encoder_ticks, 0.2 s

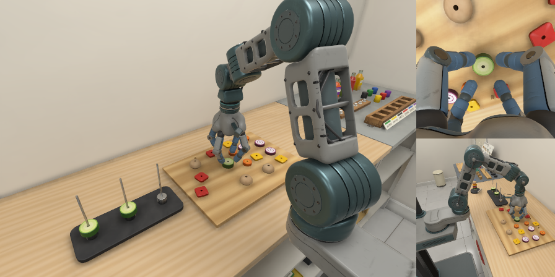R joints 4 11 19 108 -1 53 -31, 583 -107 65, 0 1 -100, 96 29 0, 49, tips 0 -34 158, 34 0 157, 0 34 157, -34 0 157. Torso joints 581. Base. Camera 115 343 516, 67 -53 -52, -62 -78 -1
2097,2170,2264,3275,2042,2656,1691,49,0,-34,158,34,0,157,0,34,157,-34,0,157,581,0,0,2048

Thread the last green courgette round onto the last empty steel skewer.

2101,2170,2271,3272,2051,2651,1686,49,0,-35,158,34,0,158,0,34,157,-34,0,158,581,0,0,2048
